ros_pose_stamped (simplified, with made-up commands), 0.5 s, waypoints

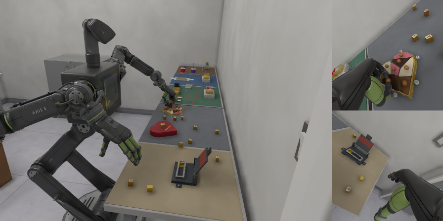R 287 -422 203, 0 -1 -100, 100 -1 0, 96, tips 15 -12 123, 21 106 124, 4 106 125, -13 107 122, -28 104 102. L 322 493 39, 1 -1 -100, -100 1 -1, 2, tips 17 -34 106, 19 -58 108, 6 -45 63, -10 -43 56, -22 -42 51. Base. Camera 513 -1000 611, -13 92 -38, 99 15 3
right_pose: {position: {x: 0.2868, y: -0.4217, z: 0.2032}, orientation: {x: 0.710, y: 0.704, z: -0.001, w: 0.003}}
right_gripper: {position: 0.0960}
right_thumb: {thumb_x: 0.0149, thumb_y: -0.0121, thumb_z: 0.1231}
right_index: {index_x: 0.0211, index_y: 0.1057, index_z: 0.1242}
right_middle: {middle_x: 0.0040, middle_y: 0.1063, middle_z: 0.1253}
right_ring: {ring_x: -0.0125, ring_y: 0.1067, ring_z: 0.1216}
right_little: {little_x: -0.0281, little_y: 0.1044, little_z: 0.1022}
left_pose: {position: {x: 0.3225, y: 0.4933, z: 0.0388}, orientation: {x: 0.704, y: -0.710, z: 0.005, w: 0.001}}
left_gripper: {position: 0.0024}
left_thumb: {thumb_x: 0.0173, thumb_y: -0.0339, thumb_z: 0.1062}
left_index: {index_x: 0.0186, index_y: -0.0576, index_z: 0.1077}
left_middle: {middle_x: 0.0064, middle_y: -0.0450, middle_z: 0.0625}
left_ring: {ring_x: -0.0101, ring_y: -0.0432, ring_z: 0.0555}
left_little: {little_x: -0.0221, little_y: -0.0421, little_z: 0.0511}
base: {forward: 0.0000, left: 0.0000, turn_left: 0.000}

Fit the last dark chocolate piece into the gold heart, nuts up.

right_pose: {position: {x: 0.2868, y: -0.4217, z: 0.2032}, orientation: {x: 0.710, y: 0.704, z: -0.002, w: 0.002}}
right_thumb: {thumb_x: 0.0149, thumb_y: -0.0120, thumb_z: 0.1231}
left_pose: {position: {x: 0.3239, y: 0.4930, z: 0.0274}, orientation: {x: 0.716, y: -0.698, z: 0.006, w: 0.000}}
left_gripper: {position: 0.0000}
left_thumb: {thumb_x: 0.0180, thumb_y: -0.0392, thumb_z: 0.1040}
left_index: {index_x: 0.0196, index_y: -0.0521, index_z: 0.1050}
left_middle: {middle_x: 0.0064, middle_y: -0.0450, middle_z: 0.0624}
left_ring: {ring_x: -0.0102, ring_y: -0.0435, ring_z: 0.0553}
left_little: {little_x: -0.0217, little_y: -0.0421, little_z: 0.0513}
base: {forward: -0.0002, left: 0.0002, turn_left: 0.000}
